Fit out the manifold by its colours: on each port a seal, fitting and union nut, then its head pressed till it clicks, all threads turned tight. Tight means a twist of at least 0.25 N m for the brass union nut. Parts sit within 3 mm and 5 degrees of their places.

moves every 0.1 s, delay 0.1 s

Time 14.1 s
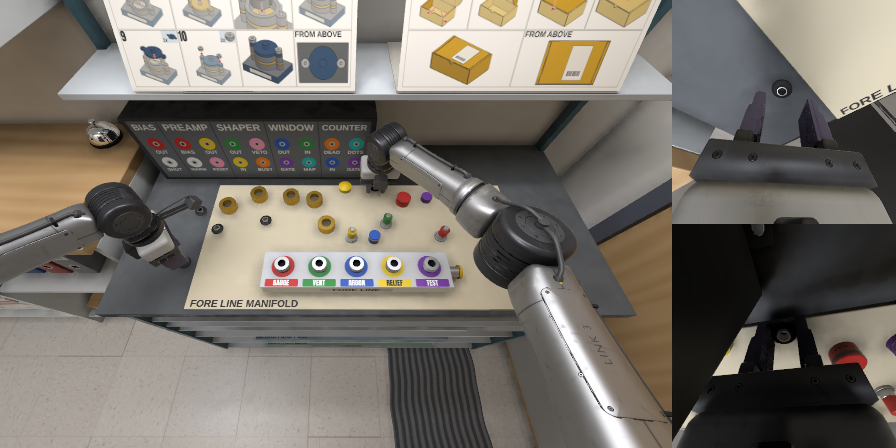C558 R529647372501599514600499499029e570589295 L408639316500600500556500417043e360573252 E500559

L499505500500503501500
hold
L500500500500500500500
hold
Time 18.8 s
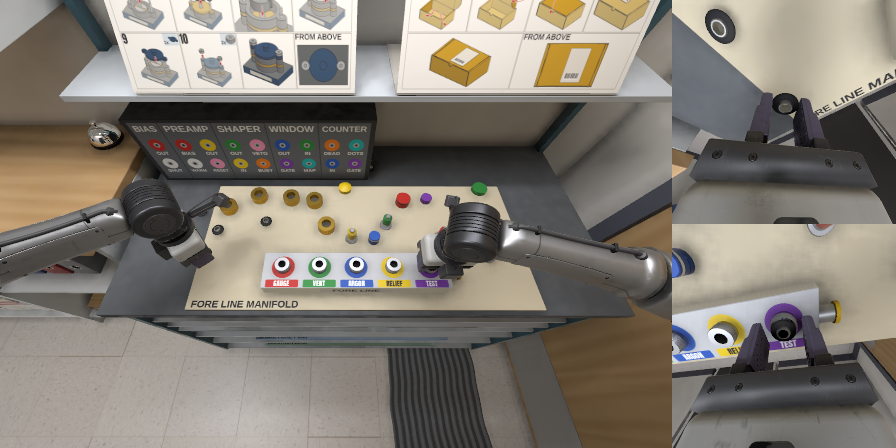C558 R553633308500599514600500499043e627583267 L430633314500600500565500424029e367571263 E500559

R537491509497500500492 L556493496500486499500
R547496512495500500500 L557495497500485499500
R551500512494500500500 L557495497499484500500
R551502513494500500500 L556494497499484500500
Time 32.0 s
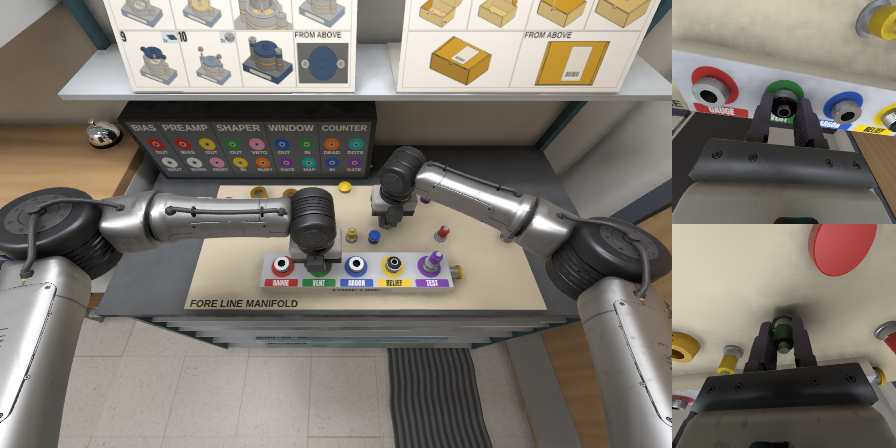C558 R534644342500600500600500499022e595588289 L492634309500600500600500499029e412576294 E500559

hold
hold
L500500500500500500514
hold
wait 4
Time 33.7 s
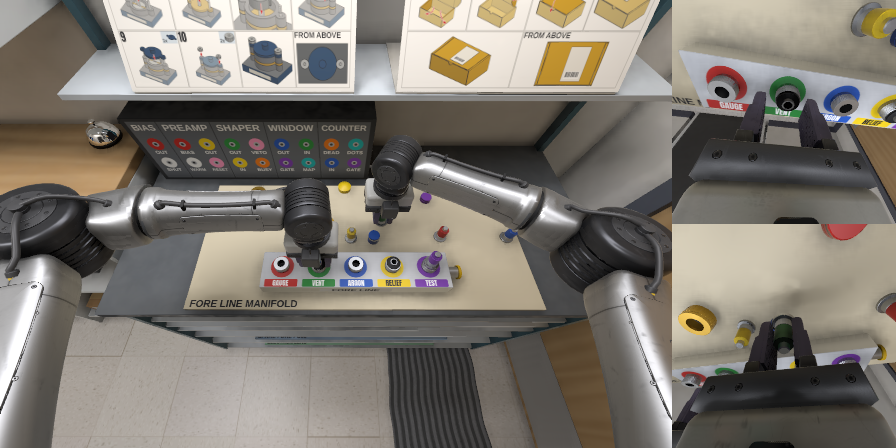C558 R527632337500600500600500499021e595583290 L489629310500600500600500496043e410574294 E500559

R462482471 L454495523500514500500e466492485
R462483471 L452501524500516500500
R462485471 L453504525500517500500
R462487470 L453506524500518500500
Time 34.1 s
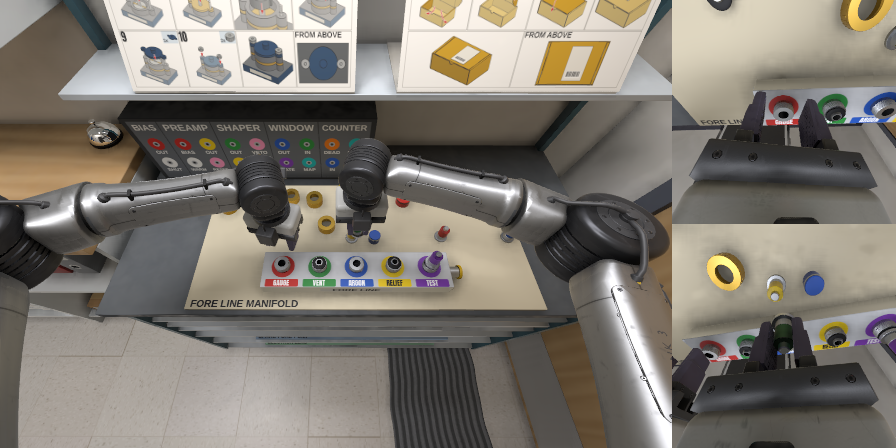C558 R511624324500600500600500499021e588579293 L469628321500600500597500474043e397571288 E500559

R463488470 L453506523500518500500
R467490474 L454506523500518501500
R473494479 L455506524501518501500e485499489
R482498486 L456505524501519500500e486498489
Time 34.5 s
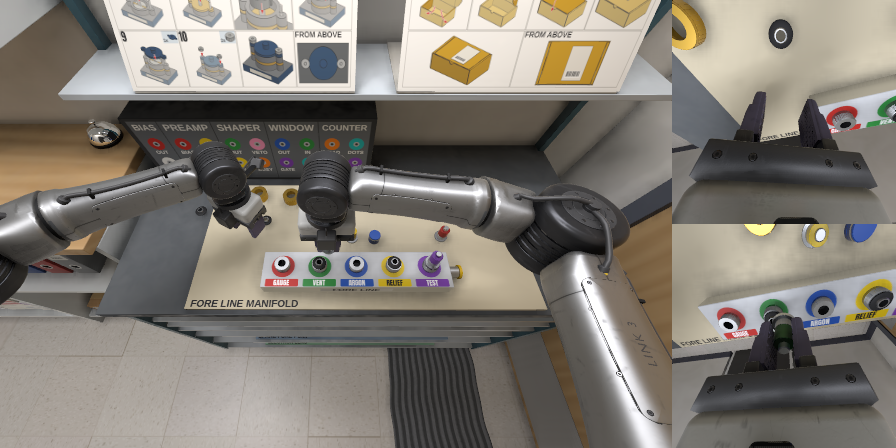C558 R496620312500600500600500499021e577578296 L449630331500600500586500449043e387572282 E500559

R490501492 L455505524500519500500
R496503497 L454507524500518500500
L454508524501518500500
R500500500 L453509524501517500500
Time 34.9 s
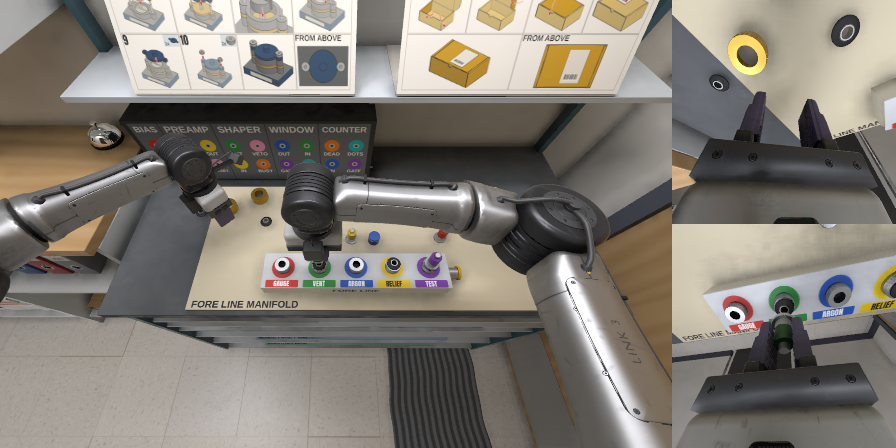C558 R491621309500600500600500499021e572579297 L429634342501600500569499428043e381574277 E500559

L454510524500515501500
L460513521500512501500
L470516516500510500500
L482516510501506500500
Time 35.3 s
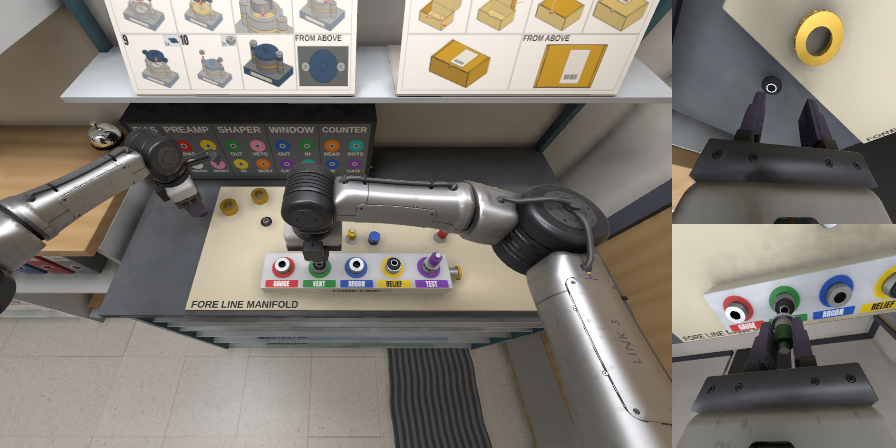C558 R491621309500600500600500499021e572579297 L412638350500600500554500416043e381577277 E500559

L493512505501503500500
L498506501e501499502
hold
hold
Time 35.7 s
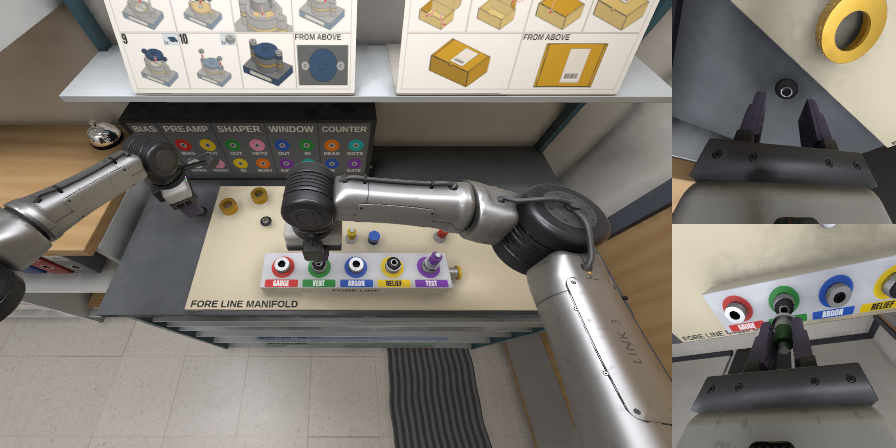C558 R492621309500600500600500499021e572579297 L407643353500600500549500413043e382578277 E500559

L500500500
hold
hold
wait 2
R500506500 L502507499
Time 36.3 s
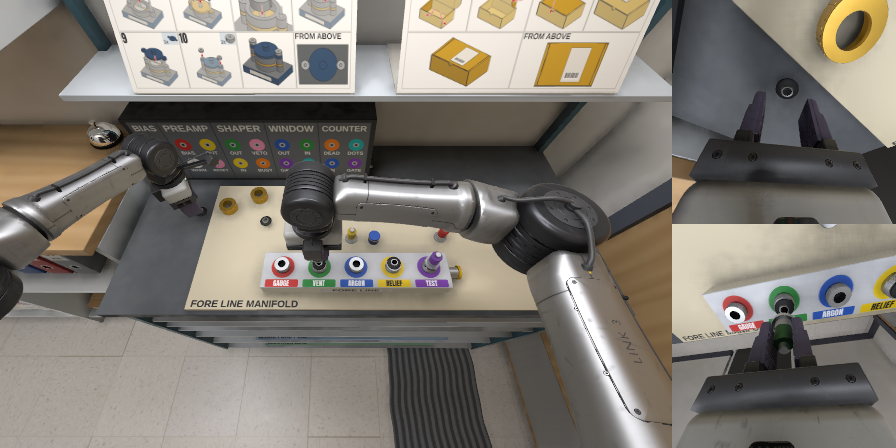C558 R491621309500600500600500499021e572579297 L407643353500600500549500413043e382578277 E500559

R500512500 L503514499
R501515500 L502517499
R501515500 L501514500500500500460
R500513500 L500509500500500500460
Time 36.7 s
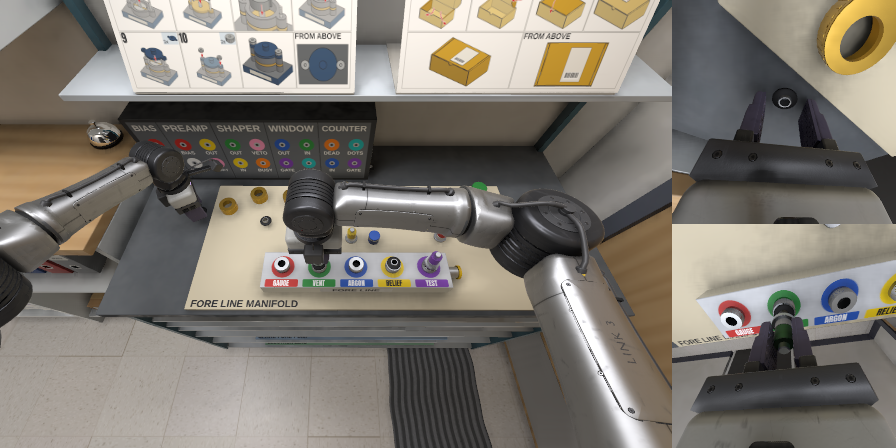C558 R492626309500600500600500499021e572581297 L408648353500600500549500413043e383580278 E500559

R500509500 L500504500500500500460
R500506500
R500505500 L500500501500500500465
hold
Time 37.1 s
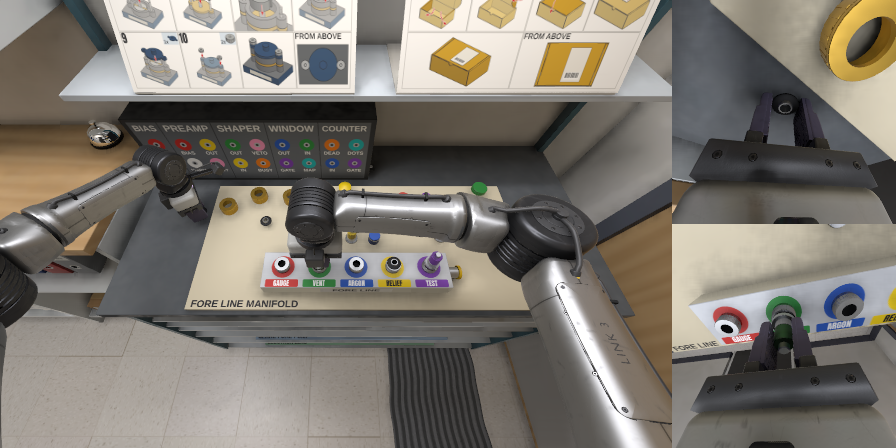C558 R492630309500600500600500499021e572584296 L408650353500600500549500413029e383582278 E500559

L500500500
hold
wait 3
R500501500500500500514 L500493500
L501486499500499501500
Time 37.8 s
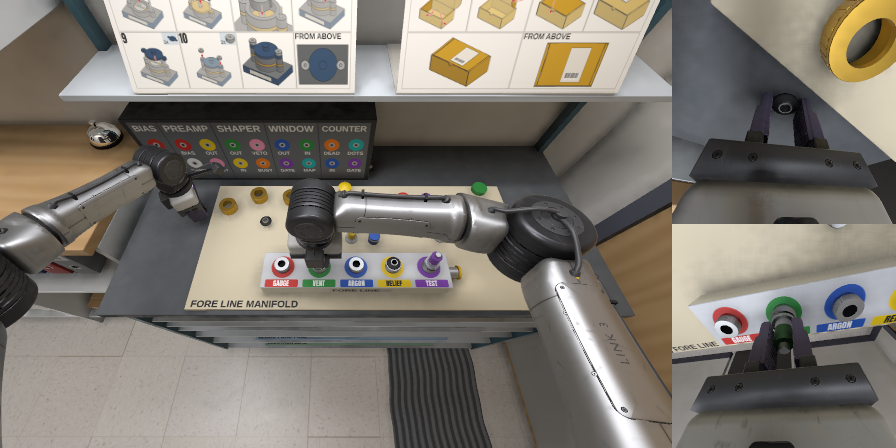C558 R492630309500600500600500499021e572584296 L408650353501600500549500413029e383582278 E500559

L507475495500495501500
L515469489500490500500
R500499500 L526469481500486499500e490483494
R500497500e500495501 L535476475499483499500e492485495
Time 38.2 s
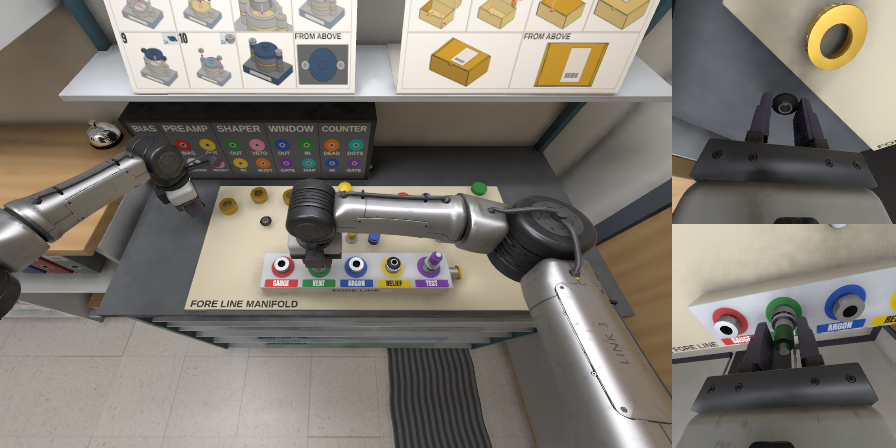C558 R492630309500600500600500499035e572584296 L411640351500600501556501417029e381577276 E500559

R500491500 L540482471499481500500
R501485501 L542486471500480500500
R505475506 L542489471500479500500
R511470513 L542491470499478499500
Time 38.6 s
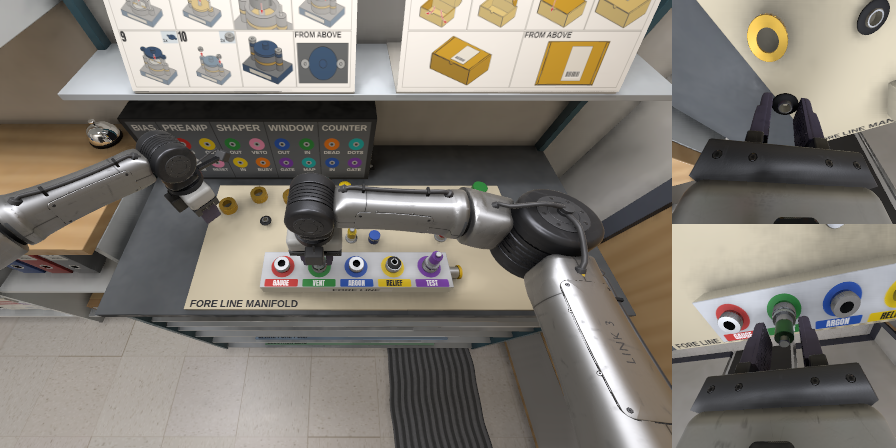C558 R492626309500600500600500499035e572581297 L427631339500600501576501435029e378572275 E500559

R521485525 L543492470499478499500e506494506
R528506533 L544492470499478500500
R530521535 L544491470499479500500
R528527533e515509495 L543491470500480499500
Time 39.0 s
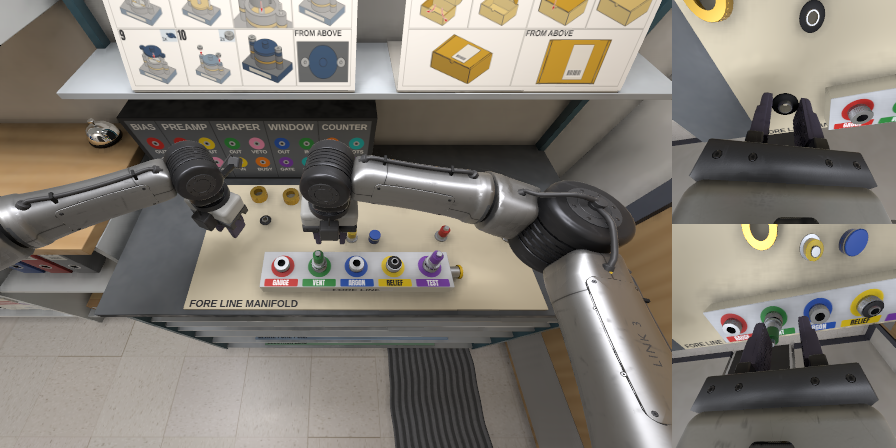C558 R500619319500600500600500499035e578577296 L445626326500600500593500463029e381569277 E500559

R522526526e510509496 L542493470500481499500
R515522519e506508497 L540495471500483500500
R509516511 L533498476499487500500
R505510505 L526499482499491500500
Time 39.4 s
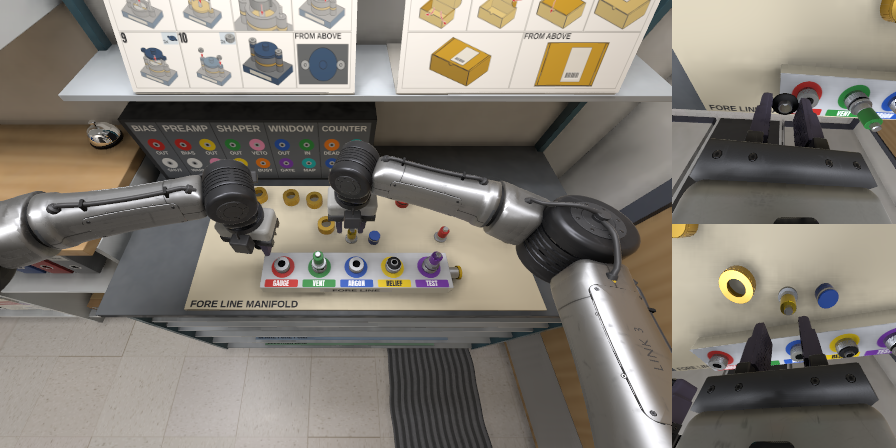C558 R509631330500600500600500499035e583582294 L463624313500600501600500491029e388568283 E500559

L515502489
L507503495500499500500
L502503498
hold
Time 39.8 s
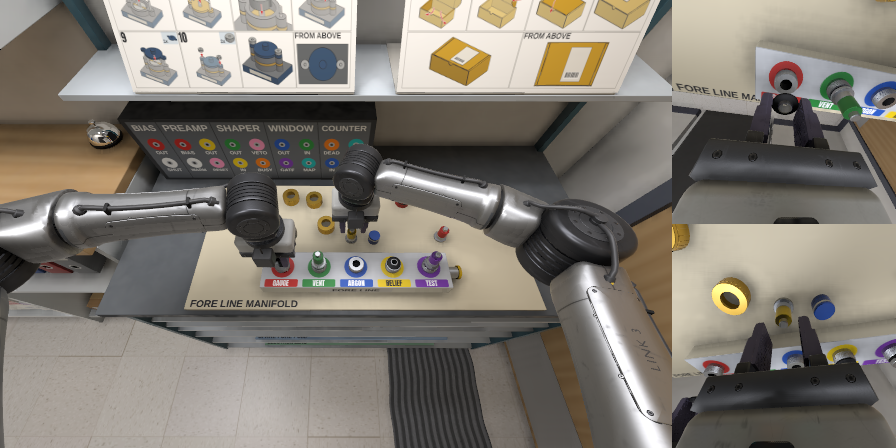C558 R511633332500600500600500499035e583584294 L471625307500600500600500499029e393569286 E500559

hold
hold
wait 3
R500505500 L500506500
R500511500 L500512501
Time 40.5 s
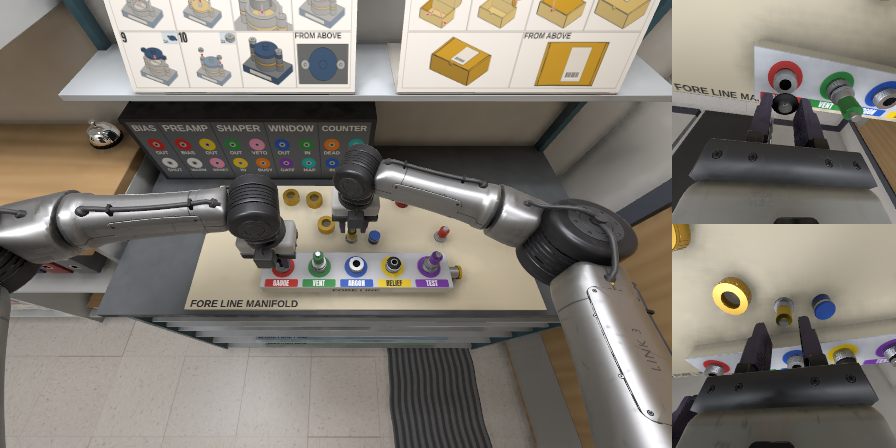C558 R511633332500600500600500499035e583583294 L471625307500600500600500499029e393569286 E500559

R500518500 L501517500
R500521500 L501517500
R500518499 L500514500
R500512499500500500465 L500509500
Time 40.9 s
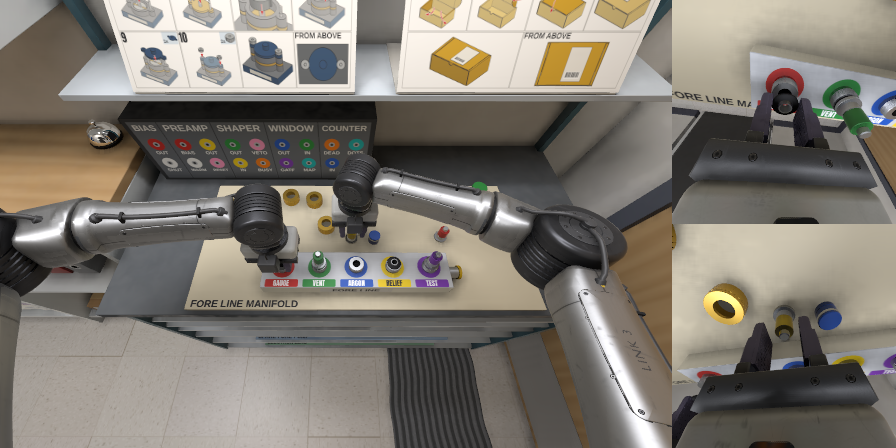C558 R511640332500600500600500499035e583587293 L471632307500600500600500499029e393573286 E500559

R500507500 L500506500
R500504501 L500505500
L500503500
hold
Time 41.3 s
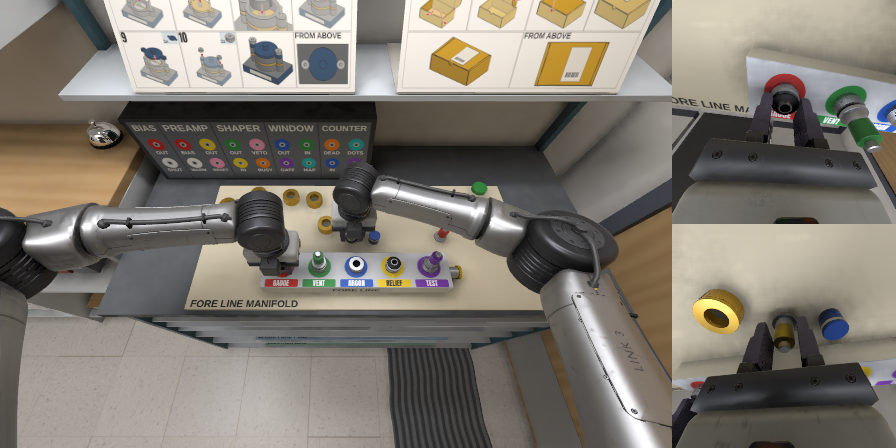C558 R511644332500600500600500499027e582589293 L471635307500600500600500499029e393575286 E500559

L500501500
hold
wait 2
R500493500 L500501500500499500514
R502487498 L500500500
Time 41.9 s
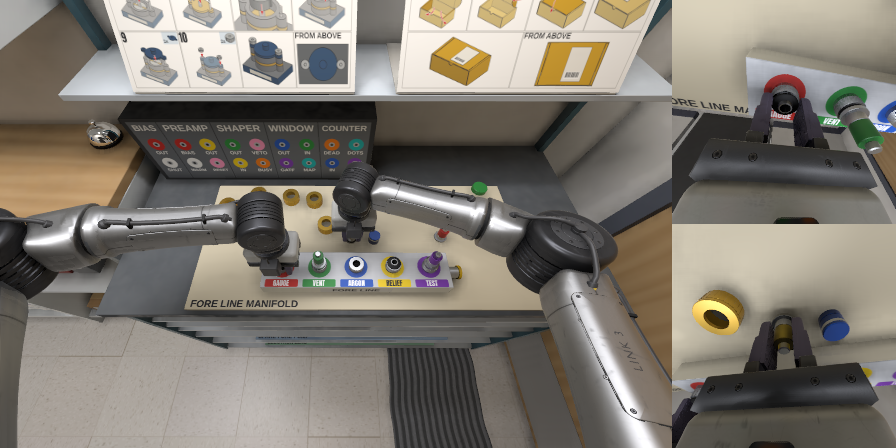C558 R511644332500600500600500499021e582589293 L471635307500600500600500499029e393575286 E500559

R510480490 L500500500500500500500
R519475481
R525472475e533483492 L501499500
R528471472 L501497500
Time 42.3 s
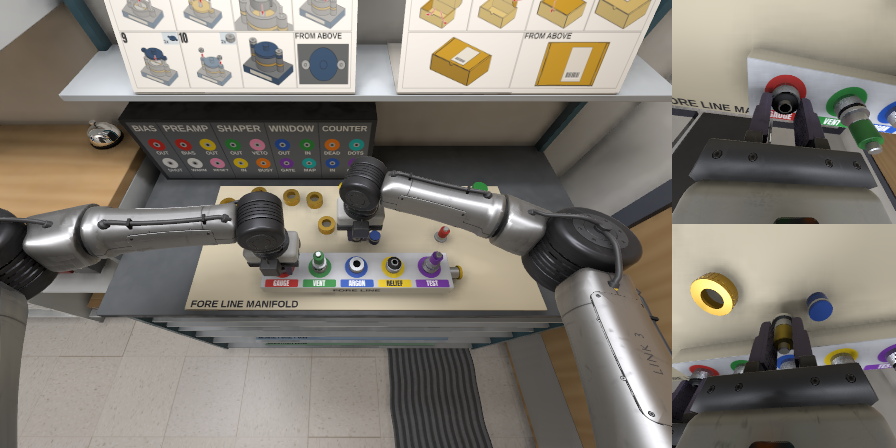C558 R515636327500600500600500499021e588586292 L471635307500600500600500499034e393575286 E500559

R529471470 L499492502
R528473471 L497488506
R524479475 L491490520
R518486480 L484494536
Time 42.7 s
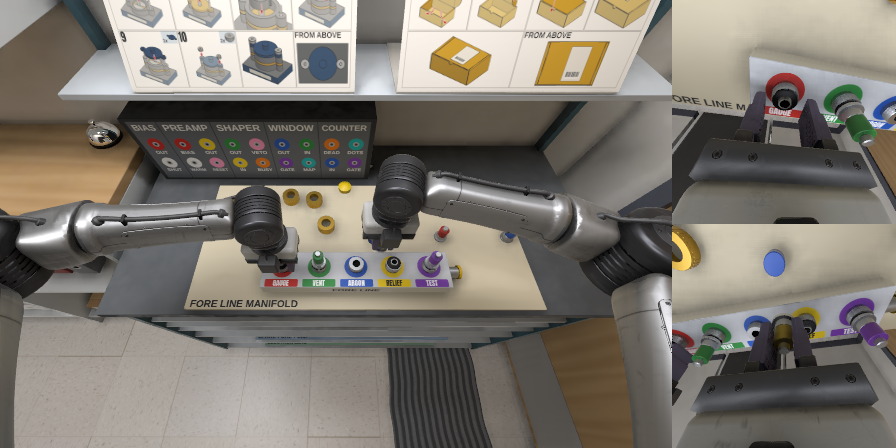C558 R527623315500600501600500499021e603579287 L471632308500600500600500499043e393573286 E500559

R511494488 L479499546
R506499494 L478504549e503498502
R503501497 L478508549
L480511547
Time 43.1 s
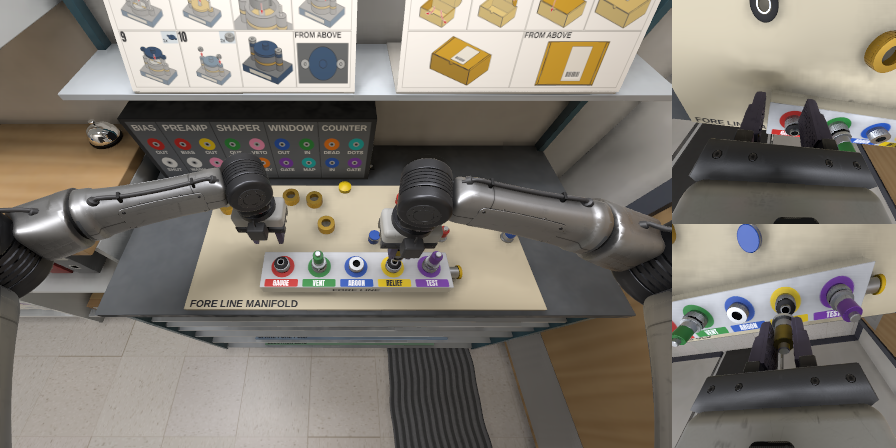C558 R532620309500600500600500499021e610577283 L463631326500600500600500499043e393572286 E500559

L484516538
L488518528
L493516515
L498511505
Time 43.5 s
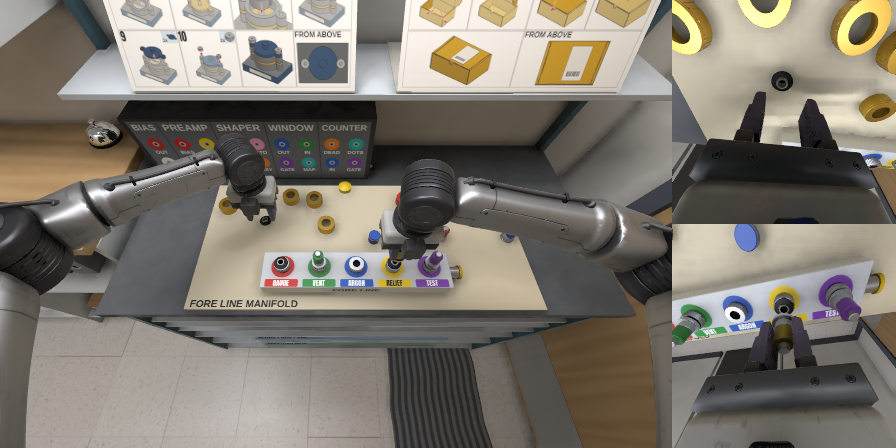C558 R533620309500600500600500499021e610577283 L456637343500600499600500499043e397576288 E500559

L500506501
hold
hold
hold
